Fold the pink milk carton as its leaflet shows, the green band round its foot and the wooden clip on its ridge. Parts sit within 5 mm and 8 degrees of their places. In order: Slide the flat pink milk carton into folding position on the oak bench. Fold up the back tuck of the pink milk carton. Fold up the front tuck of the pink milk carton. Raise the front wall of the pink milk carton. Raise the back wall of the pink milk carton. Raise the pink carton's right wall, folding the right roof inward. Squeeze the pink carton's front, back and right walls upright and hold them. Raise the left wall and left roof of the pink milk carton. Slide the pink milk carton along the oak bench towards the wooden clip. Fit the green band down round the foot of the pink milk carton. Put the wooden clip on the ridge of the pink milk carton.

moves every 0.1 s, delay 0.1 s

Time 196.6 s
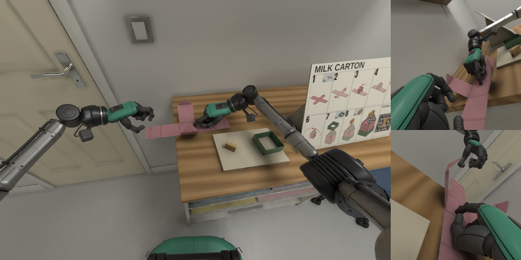C547 R514614358470595499405470499000t532578594i529610621m505540564r490538559l478537555e577574284 L454593345550583523430555455014t517473607i518433608m506456574r490460566l479461559e391578246 E498541

L489513508515512499500
L489513508514512500500
Ri499490504 L490514508513511500500
L491517507511509499500
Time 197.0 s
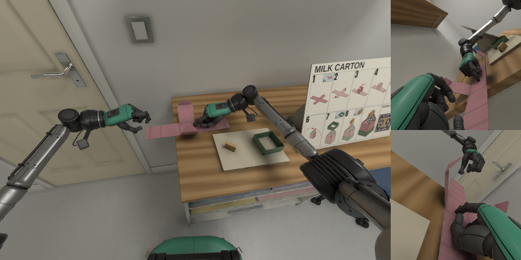C547 R514614358470595499405470499000t532578594i529610621m505540564r490538559l478537555e577574284 L449599348555577531424562480014t517473607i518433608m506456574r490460566l479461559e397582250 E498541

L494521504507506499500
Ri499490503 L497523502504503500500
Ri499491503 L499520501
L500515501e501500501
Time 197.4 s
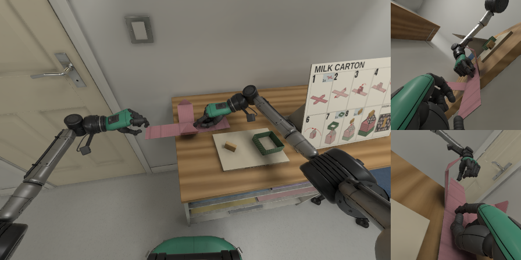C547 R514614358470595499405470499000t532578594i529610621m505540564r490538559l478537555e577574284 L447607350559573534424565492014t517473607i518433608m506456574r490460566l479461559e401585252 E498541

Ri498490503 Le499499501
L499503501
hold
Ri499489503
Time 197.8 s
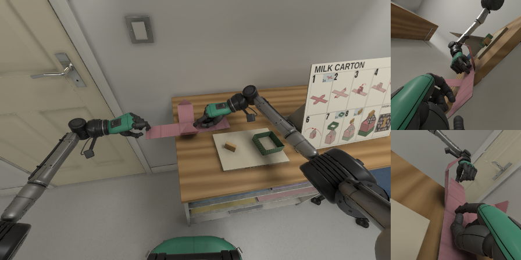C547 R514614358470595499405470499000t532578594i529610621m505540564r490538559l478537555e576574284 L447610350558574534424564492014t517473607i518433608m506456574r490460566l479461559e401584252 E498541

L500500501
hold
L500499501
hold
Ri498489504
hold
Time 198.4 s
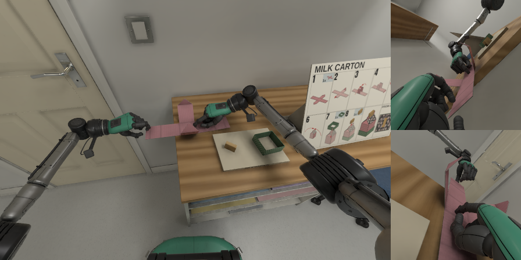C547 R514614358470595499405470499000t532578594i529610621m505540564r490538559l478537555e576574284 L447610350558574534424564491014t517473607i518433608m506456574r490460566l479461559e401584252 E498541

hold
L505502501
L509504501499499500500
L512505501
L511504501499499500500
